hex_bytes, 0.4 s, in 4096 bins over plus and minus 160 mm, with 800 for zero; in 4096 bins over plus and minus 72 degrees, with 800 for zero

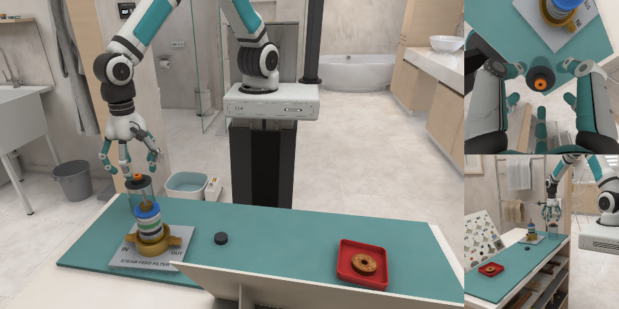R -278 379 696, 0 100 0, -96 0 27, 87, tips 0 -52 147, 49 -16 146, 30 42 147, -30 42 146, -49 -16 147. Base. Camera 553, -2 46 89, 100 4 0

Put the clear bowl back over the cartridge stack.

7BA83E8728007FE7E8721800800800800800800800800800800800800800800800800800800
